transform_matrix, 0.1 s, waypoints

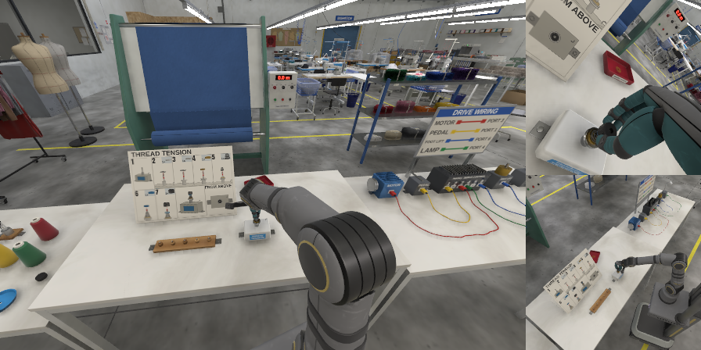R 503 -36 111, 0 1 -100, 89 -46 -1, 15, tips 13 25 104, 18 52 106, 3 53 105. Base. Camera 22 126 636, 76 -30 -57, -37 -93 0
matrix: 0.460 0.888 -0.005 0.503 0.888 -0.460 0.008 -0.036 0.005 -0.008 -1.000 0.111; gripper: 0.015; thumb: 0.013 0.025 0.104; index: 0.018 0.052 0.106; middle: 0.003 0.053 0.105
base: 0.000 0.000 0.000

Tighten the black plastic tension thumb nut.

matrix: 0.830 0.558 0.001 0.503 0.558 -0.830 0.003 -0.037 0.002 -0.002 -1.000 0.111; gripper: 0.001; thumb: 0.014 0.035 0.101; index: 0.017 0.043 0.103; middle: 0.003 0.049 0.103
base: 0.000 -0.001 0.000
